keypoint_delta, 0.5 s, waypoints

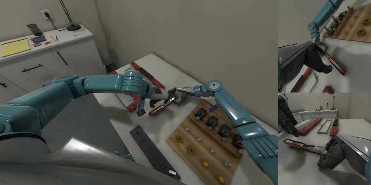R 196 489 297, -58 71 -40, -56 0 83, 12, tips 17 27 106, 18 64 108, 6 43 75. L 97 415 233, 8 99 6, -95 10 -30, 29, tips 16 -20 125, 15 -86 126, 6 -43 74. Base. Camera 487, 0 80 60, 100 0 0

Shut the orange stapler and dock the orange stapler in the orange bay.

R500500500493500510506500490t501507497i502492497m500500497 L487502491514499520496501485t500497499i500516500m500500499 B500500500
